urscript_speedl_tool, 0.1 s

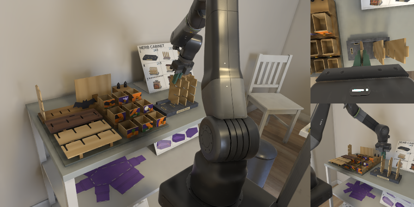R 129 383 1022, -21 94 27, 78 0 62, 4. Base. Camera 547, 3 45 89, 100 -7 0

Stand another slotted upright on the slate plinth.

speedl(in_tool([-0.010, -0.002, 0.029, 0.00, 0.00, 0.00]), a=5)
rq_move(255)
set_base([0.000, 0.000, 0.00])
